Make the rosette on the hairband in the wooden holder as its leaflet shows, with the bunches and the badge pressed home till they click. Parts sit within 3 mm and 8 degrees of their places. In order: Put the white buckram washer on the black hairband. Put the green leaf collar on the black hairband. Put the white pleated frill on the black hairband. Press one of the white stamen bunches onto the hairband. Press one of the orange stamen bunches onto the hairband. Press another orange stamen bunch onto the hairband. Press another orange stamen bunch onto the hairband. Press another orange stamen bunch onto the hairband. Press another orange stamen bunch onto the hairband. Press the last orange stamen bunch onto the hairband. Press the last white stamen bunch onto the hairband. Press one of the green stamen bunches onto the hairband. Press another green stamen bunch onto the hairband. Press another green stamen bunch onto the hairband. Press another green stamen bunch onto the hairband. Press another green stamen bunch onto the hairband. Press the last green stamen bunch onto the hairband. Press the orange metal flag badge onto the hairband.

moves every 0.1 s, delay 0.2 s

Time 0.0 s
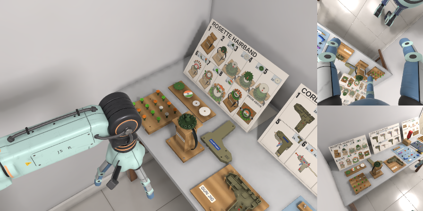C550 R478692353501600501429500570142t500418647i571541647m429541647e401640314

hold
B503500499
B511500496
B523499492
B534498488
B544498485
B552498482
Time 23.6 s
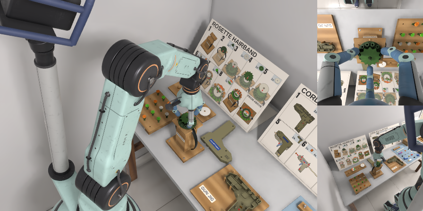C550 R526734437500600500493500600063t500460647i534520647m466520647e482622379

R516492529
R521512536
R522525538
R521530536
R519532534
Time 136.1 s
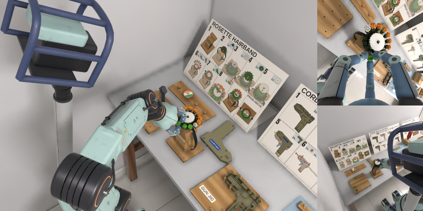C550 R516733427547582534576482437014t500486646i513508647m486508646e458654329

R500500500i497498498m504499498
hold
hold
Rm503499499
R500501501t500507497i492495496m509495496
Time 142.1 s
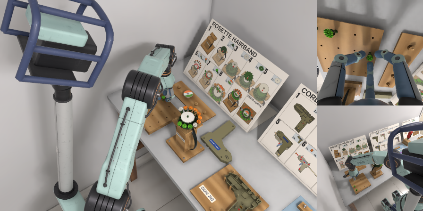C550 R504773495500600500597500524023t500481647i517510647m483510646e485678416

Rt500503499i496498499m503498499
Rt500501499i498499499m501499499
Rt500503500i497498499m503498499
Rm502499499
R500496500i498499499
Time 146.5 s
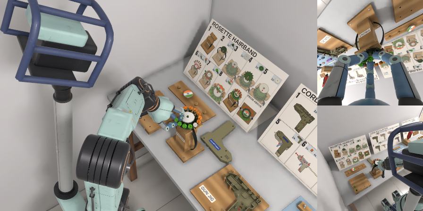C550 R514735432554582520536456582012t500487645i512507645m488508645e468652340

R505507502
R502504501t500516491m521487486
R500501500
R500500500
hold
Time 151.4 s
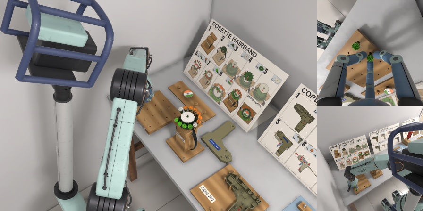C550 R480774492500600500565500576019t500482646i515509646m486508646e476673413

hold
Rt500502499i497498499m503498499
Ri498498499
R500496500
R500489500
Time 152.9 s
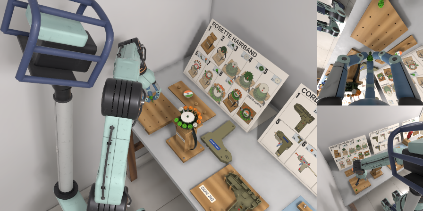C550 R493743466531595497571478567014t500484646i513507646m488507646e474656384

R521475459500505485500
R522477460501505486500
R523481462501505488500
R521489469500503492500
R517498479499502496500
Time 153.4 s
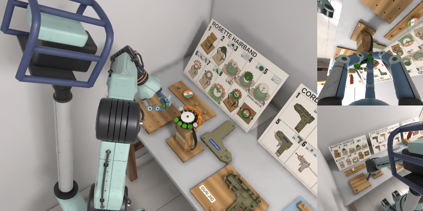C550 R505730444554584496569459560014t500484646i513507646m488507646e473652363

R512505490499501498500
R507507498
R503505500
hold
hold
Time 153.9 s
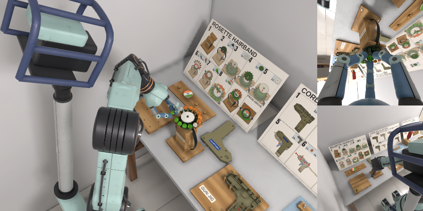C550 R511731438557582494568457559014t500484646i513507646m488507646e473652359

hold
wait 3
R502503500498501500500
R504506500497502500500
R505507500498502500500
R505506499
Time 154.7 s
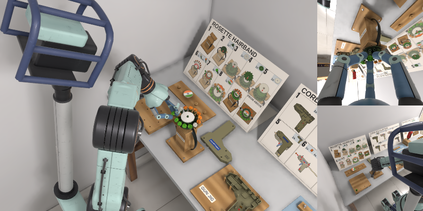C550 R512733438557582492569458560014t500484646i513507646m488507646e473652361

R503504499
hold
hold
hold
R500502500t500506497i493496496m508495495
R501503500t500513494i485491491m516491490
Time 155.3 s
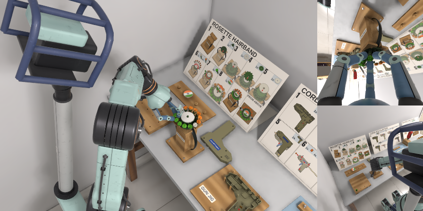C550 R513734438557582491569459559014t500484646i513507646m488507646e473652362

R504506499t500519490i478487485m523487484
R505508499
R505507499
R505507500
R502504500
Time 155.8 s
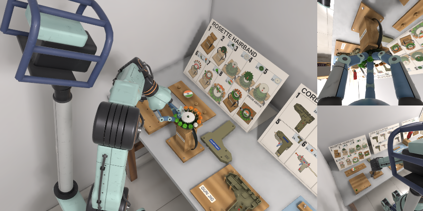C550 R514736437557582491569458559010t500487645i512507644m490506644e473652363

R500501501i479488486
R500500501
hold
R500501500
hold
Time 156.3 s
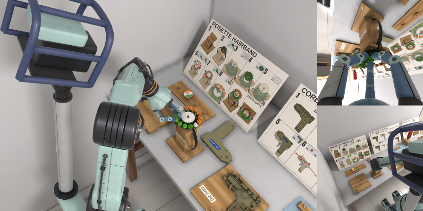C550 R514736438557582491569459559010t500487645i511507644m489506645e473652363

hold
Rt500513493i483490490m517490489
R500500500t500504498i494497497m506496497
R499499500t500499500i501500500m499500500
R498498501t500497500i503501500m497501500
R495493501t500497500i503502500m497502500
R490488503
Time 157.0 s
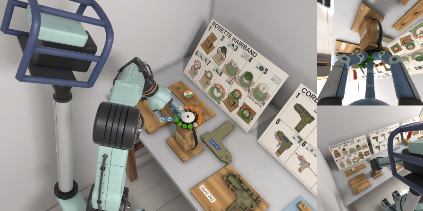C550 R513736438557582491569459559013t500485646i513507645m488507645e473652363

R480488512501500502500t500498500i501501500m498501500
R472492522501501506500t500497501i502501501m497502501
R469501530502502510500t500497501i502501501
R468510535503502512500i503501501m497502501
R469517536503502513500i502501501
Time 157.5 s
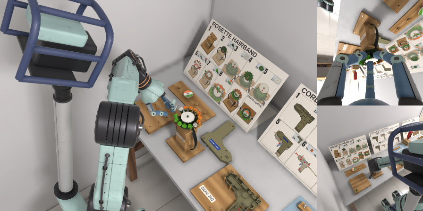C550 R503731444552585491572462558021t500481646i516509645m484509646e473652368

R471520537503502514500t500499501
R472523538503502515500t500499500
R474524537504502515500i501501500
R475526536504502514500
R475528535504502514500
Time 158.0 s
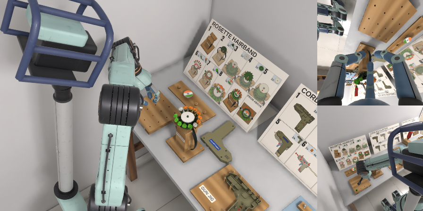C550 R486741465529596494582479553026t500479647i518510646m482511646e473657387

R476531533503502514500
R478534531503502514500
R484535523503501511500
R490533515502501507500
R495526507
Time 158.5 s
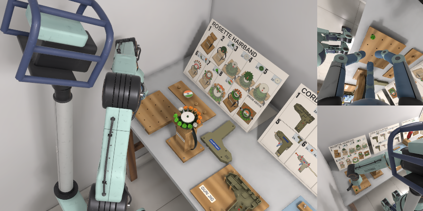C550 R473758483504600498587497550027t500479646i519511646m482511646e472665403

R498517502
R500508500
R500504500
hold
hold
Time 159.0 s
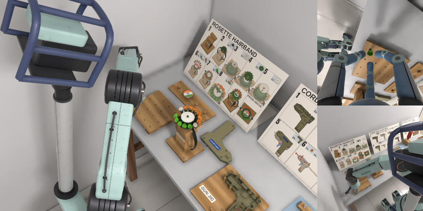C550 R470768485500600500587500549027t500479646i519511646m482511646e473667407

hold
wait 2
R501508500
R501514500
R500513500
R500508499
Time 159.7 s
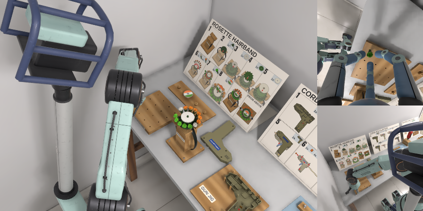C550 R471771486500600500587500549027t500479646i519511646m482511646e473668409

R500504499
hold
hold
Rt500504500i496498500m504498500
hold
Rt500504500i496498500m504498500
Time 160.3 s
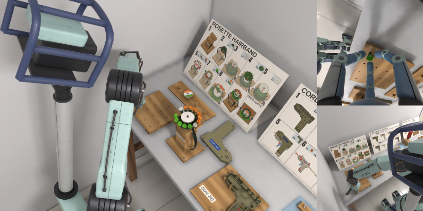C550 R471774485500600500587500549026t500479646i518511646m482511646e473669409

Rt500501500i499499500m500499500
Rt500502499i497498499m503498499
Rt500502500i498499500m502499500
Rt500502500i497498499m503498499
Rt500501500
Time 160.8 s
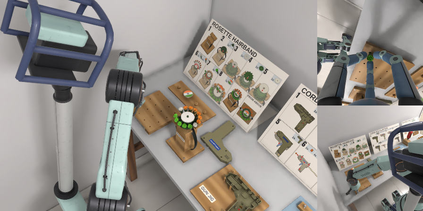C550 R471774485500600500587500549016t500484646i514508646m486508646e473669409

Rt500502499i497498499m503498499
R500493500
R501484499
R506474494499500498500
R511465489497500495500
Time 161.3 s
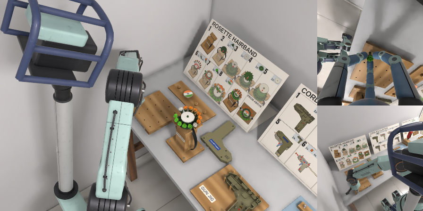C550 R471770485500600500587500549014t500485646i513507646m487507646e473668408

R517463483495500492500
R523465477494500489500
R527466473493501488500
R528469472492501488500
R530471471491501487500
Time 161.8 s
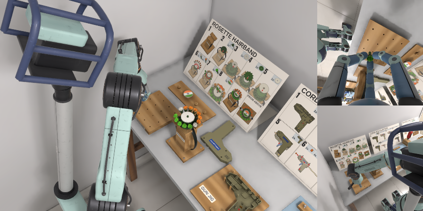C550 R481751475515598492587491549014t500485646i513507646m487507646e473662397

R530472470491501486500
R530473469492500486500
R531474469492500487500
R531476469492501488500
R531479470493501488500
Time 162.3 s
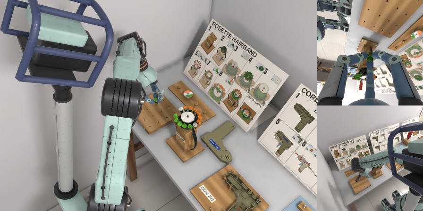C550 R498736458538590478583478550014t500485646i513507646m487507646e474657387

R528487473495500491500
R523495479497500495500
R516503487
R508508494499500499500
R503506498
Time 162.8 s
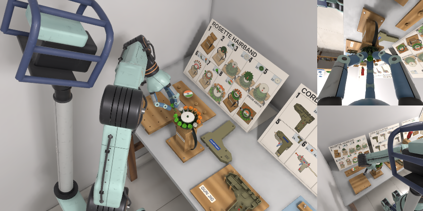C550 R512730445548583471581471551014t500485646i513507646m487507646e475655379

hold
R501501500
hold
hold
hold
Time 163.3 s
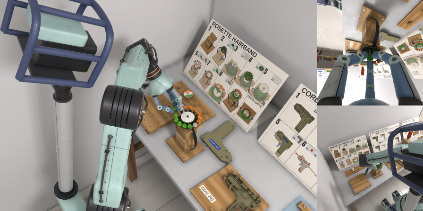C550 R513732444549582471580471552014t500485646i513507646m487507646e475655379

hold
R499503500498499494500
R499506500497498490500
R500506499498498493500
R502505498
R503504497
R503504498
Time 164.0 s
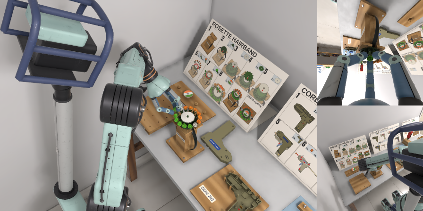C550 R513734444557576469576465554014t500485646i513507646m487507646e474655381

R502503499
R501502499
R501501500
hold
R500501500
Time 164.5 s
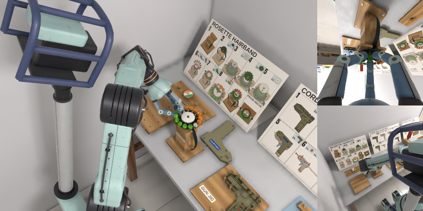C550 R514735443557576469576465554014t500485646i513507646m487507646e475655381

hold
hold
R500500500t500501500i498500499m502498499
R500499500i499500500m501499500
R499499501t500499500i501501500m499501500
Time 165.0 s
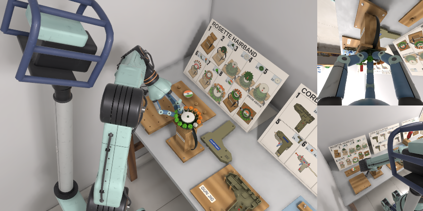C550 R514736443557576469576465554014t500485646i513507646m487507646e475655381

R498498501t500497500i503502500m497502500
R497497501t500495500i504502500m496502500
R497495502500501501500
R499493502501501505500i503502500m497501500
R500493502502501509500m498501500
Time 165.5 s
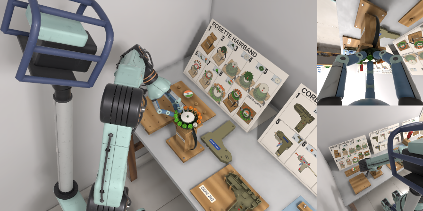C550 R513734444556577469577465554022t500480646i516509646m483509647e474655381

R500495501502501507500t500499500
R500498500
R500500500500500501500
hold
hold
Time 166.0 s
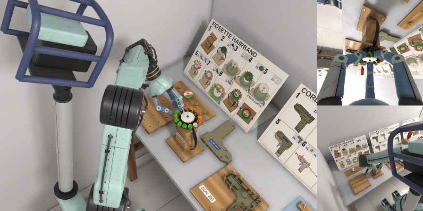C550 R513732444549582470580471552026t500479646i518510646m481510647e475655379

Rt500504500i496498500m505498500
hold
Rt500504500m505497500
Rt500504500i496498500m505497499
Rt500504500i496498500m505497499
Rt500504500i496498500m505497500
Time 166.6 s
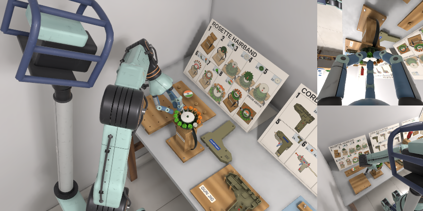C550 R513732444549582470580471553017t500483646i515508646m486508647e475655380

Rt500504500i496498500
Rt500504500i496498500m504498500
Rt500504500i496498500m504497500
Rt500504500i496497500m504497500
Rt500504500i496497500m504498500
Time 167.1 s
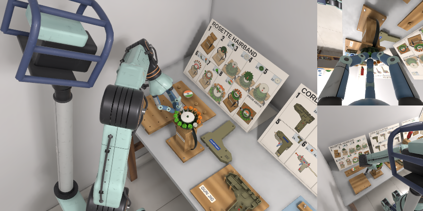C550 R513732444549582470580471553005t500489646i509506647m492505647e475655380

Rt500504500i496497500
Rt500501500i497499499m503498499
R501502499t500504498i494497496m507496496
R503504498t500507496i490494494m511494494
R503505498499500500500i491495495
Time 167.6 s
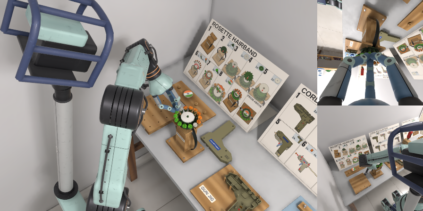C550 R513732444549582470580471553000t500491647i507504648m493504648e475655379

R503507498
R504508498
R504508498
R502505499
R500502500
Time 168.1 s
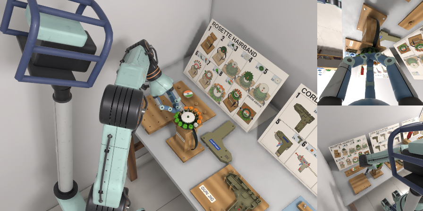C550 R513733444549582470580471553000t500492647i507503647m494503647e475655380

R499500501
R499500501
R499500501
hold
R500500500
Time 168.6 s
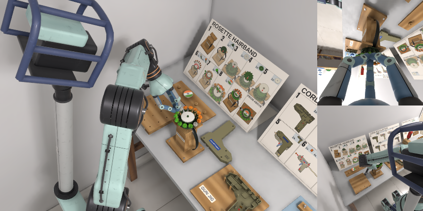C550 R513732444549582470580472553000t500492647i506503647m494503647e475655380

hold
R499499500t500506497m509495495
R496494503t500498499i499500497m501499497
R495491508t500484501i513508500m487508500
R500497521501499503500t500479500i523514500m477514500
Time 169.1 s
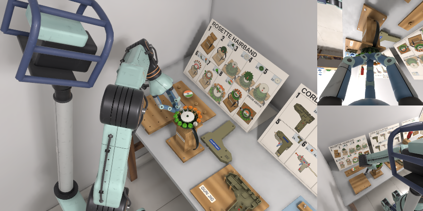C550 R513732444549582470580472553000t500492647i507503647m494503648e475655380

R507507535502498506500t500476500m477514500
R513515542503496509500i515509500
R516519544504495512500
R518521543505495513500
R519523543506494513500
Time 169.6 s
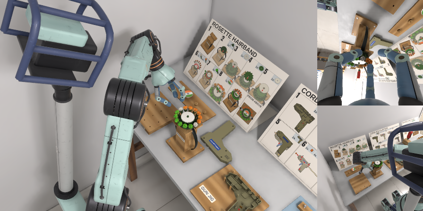C550 R515734460541588474581479555050t500466646i528516647m472517647e478661394

R519524543507494513500
R519524542507494513500
R519526541507494512500
R518528541507494512500
R517531539507493512500
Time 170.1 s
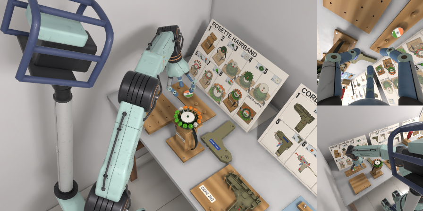C550 R525747484520597487578493562054t500465646i530517647m470518646e487675412

R516535535507493512500
R512534526506495509500
R508531517505497505500
R504525509
R502517503
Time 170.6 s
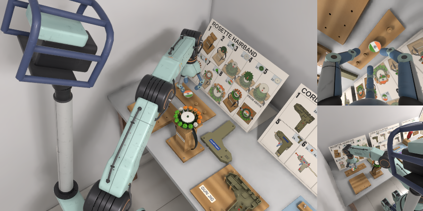C550 R532765502501600498572501570054t500465646i530517647m470518646e496694425

R500509500
hold
R500501500
hold
hold
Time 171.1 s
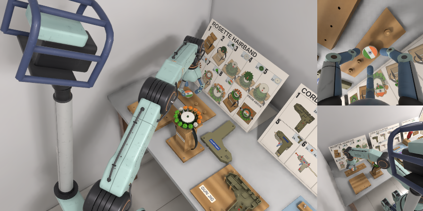C550 R533771503500600500571500570054t500465646i530517647m470518646e496695425

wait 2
R499505500
R499510500
R499514500
R500514500
R500510500
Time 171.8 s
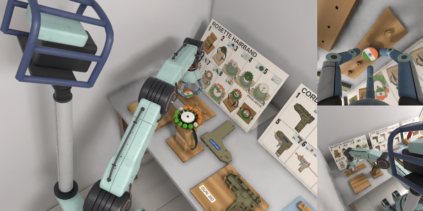C550 R533775503500600500571500570054t500465646i530517647m470518646e497696426

R500504500
R500501500
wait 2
Rt500505500i496497500m504498500
hold
Ri496497500m504498500
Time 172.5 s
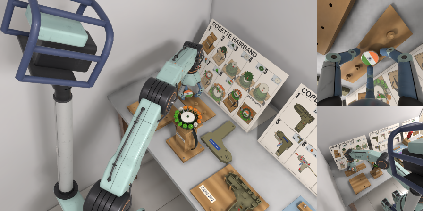C550 R533778503500600500571500570053t500466646i530517647m470517646e497697426

Rt500504500i496498500m504498500
Rt500503499i496498499m503498499
Rt500502500i498499500m502499500
Rt500502499i497498499m503498499
hold
R500499500i496498499
R500492500t500502500
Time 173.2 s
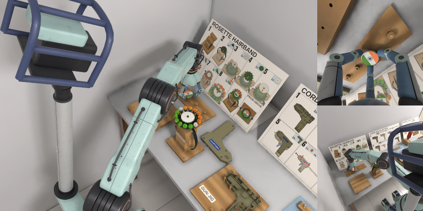C550 R533778503500600500571500570041t500471646i525514647m475515646e497697426

R500483499500501501500i497498499
R499470495500505501500
R499459489499510500500
R498455480499516500500
R497456472500522500500
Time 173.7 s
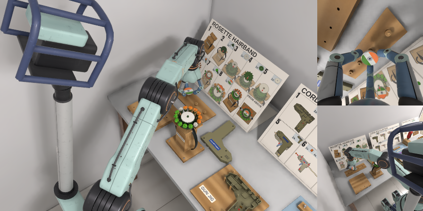C550 R533768502500600500575500566041t500471647i524514646m475514646e496691423

R496458465500524500500
R496462461499524500500
R496465459499524500500
R496467457499524500500
R495469455499524500500
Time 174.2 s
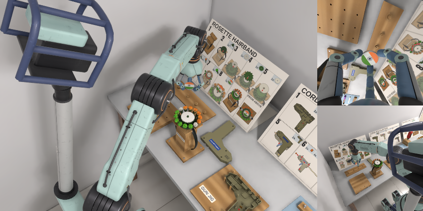C550 R531745484500600500595500530041t500471647i524514646m475514646e491671405

R495470453499524500500
R495472453499524500500
R495474453499524501500
R494476451499524501500
R494480451499523500500
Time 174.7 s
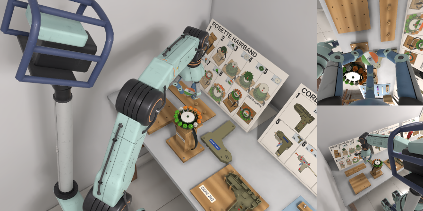C550 R528728459500600500599500485041t500471647i524514646m475514646e482658382

R496492458499516500500
R497503468499510500500
R498510483
R500512494
R501508499
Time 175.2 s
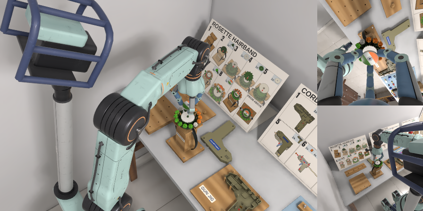C550 R525723437500600500589500455041t500471647i524514646m475514646e474652367

R500504500
hold
hold
hold
hold
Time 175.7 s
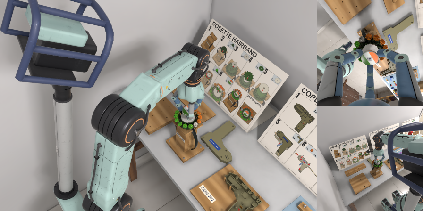C550 R525727436500600500589500455041t500471647i524514646m475514646e474652367

hold
R501505500
R502510500
R501510500
R500508500
R500506500
R500504500
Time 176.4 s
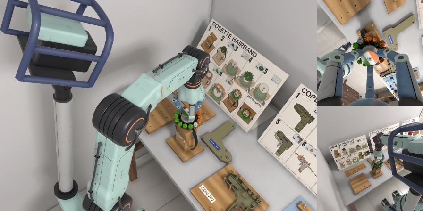C550 R526730437500600500589500455041t500471647i524514646m475514646e475653368

R500503500
R500502500
hold
hold
Ri499498499m502499499
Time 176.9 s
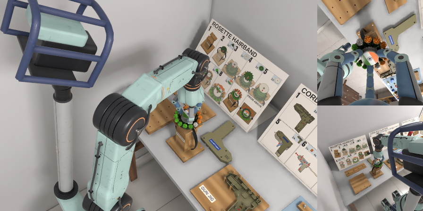C550 R526732437500600500589500455041t500471647i524514646m475514646e475653368

R500499500t500501500i500499500m501500500
R500498500t500499500i501501500m499501500
R500497500t500497500i502502500m497502500
R500496500t500494500i504503500m495503500
R500494500t500494500i506504500m494503500
R500493500m496502500
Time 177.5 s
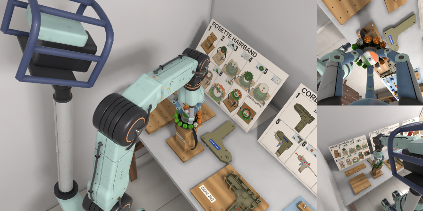C550 R526731437500600500589500455045t500469647i526515646m474516646e475653368

R500494500i503502500
R500496500
hold
hold
hold
